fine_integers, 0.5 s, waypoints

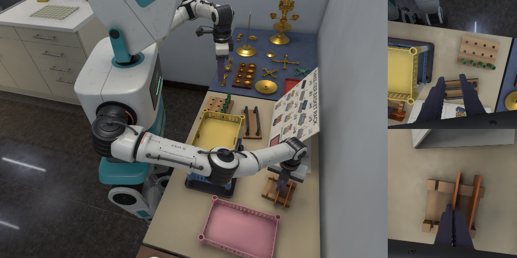R 600 -149 29, 1 0 -100, 89 -45 1, 3. L 369 220 323, 0 1 -100, 0 100 1, 30. Base. Camera 316 -692 969, -6 68 -73, 100 3 -5
60036,-14920,2889,26728,16456,79,268,36940,21973,32277,18,-31413,-92,3002,0,0,0

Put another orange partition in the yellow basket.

58823,-14243,22441,23188,21152,162,31,36940,21972,32279,18,-31413,-92,3002,-4,0,0
